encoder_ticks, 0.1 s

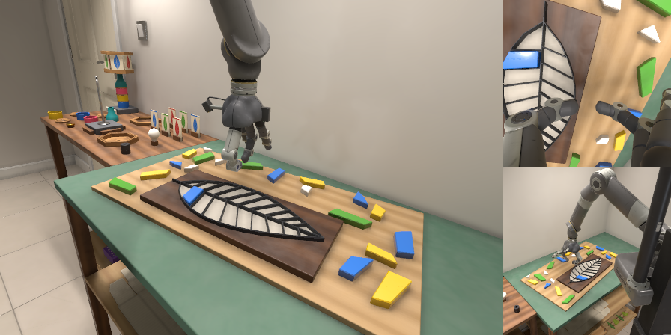R joints -40 55 -9 97 10 31 -39, 538 317 82, 3 4 -100, 64 77 4, 27, tips 0 -26 158, 30 125 156, 0 24 160, -30 125 156. Torso joints 890. Base. Camera 356 -275 339, 31 87 -39, 95 -31 6
1593,2678,1947,3147,2161,2404,1601,27,0,-26,158,30,125,156,0,24,160,-30,125,156,890,0,0,2048

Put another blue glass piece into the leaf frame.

1650,2710,2004,3058,2048,2463,1412,27,0,-27,158,30,126,156,0,25,161,-30,126,156,890,0,0,2048
